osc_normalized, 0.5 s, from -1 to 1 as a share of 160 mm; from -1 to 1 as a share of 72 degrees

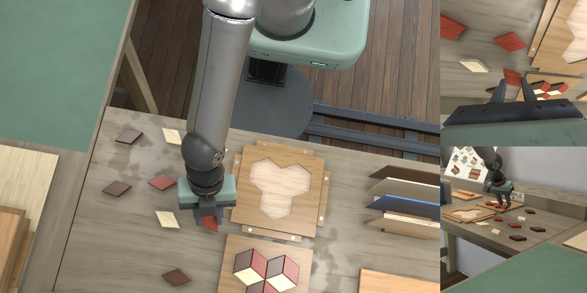R 586 -77 65, 41 10 -91, -25 97 0, 33. Camera 700 -30 990, -28 -6 -96, -19 98 0

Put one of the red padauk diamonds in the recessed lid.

[-0.365, 0.711, 0.006, 0.001, -0.002, -0.134, 0.60]
